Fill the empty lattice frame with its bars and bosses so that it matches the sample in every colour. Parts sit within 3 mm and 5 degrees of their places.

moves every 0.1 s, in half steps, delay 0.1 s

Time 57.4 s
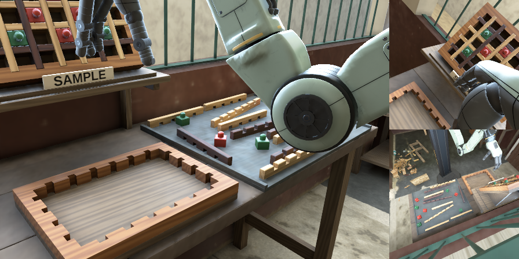C522 R468524396500600500413500550115t519487648i527625649m505626650r484626645e542533357

hold
Rm500498500
Ri497500500m500477498r500488501
Ri495500500m501448482r500451492
Ri493500499m502436455r502430465
Rm502454450r503440438
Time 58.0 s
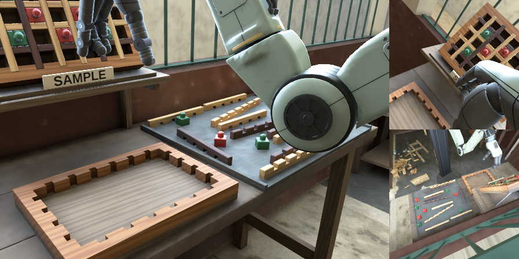C522 R468524396500600500413500550092t519487648i522623649m506573630r483576636e542533357

Rm502480464r504472445
Rm501495486
Rm500498492r500500491
Ri500501500m500500494
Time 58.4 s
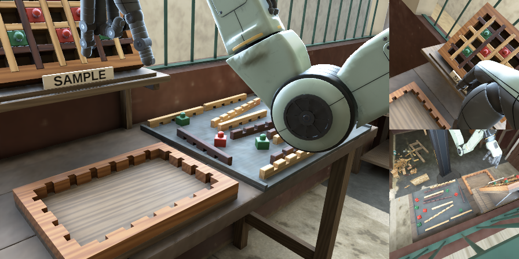C522 R468524396500600500413500550080t520487647i520621650m508553594r487548581e542533357

R510506510500502500500t500503501i500497500m500500496
R525514527500504500500t500507501i500494500
R541522545500506500500t500510501i500491500
R556532558500508500500t500511500i500490500
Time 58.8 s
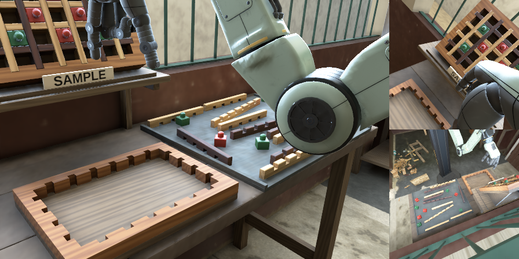C522 R473526401500600500415500552070t520494649i520614650m508553590r487548580e546536359

R563536566500508500500t500510500i500490500
R566536568500510500500t500510500i500489500
R567536570500510500500t500511500i500489500
R566538568500510500500t500511500i500489500
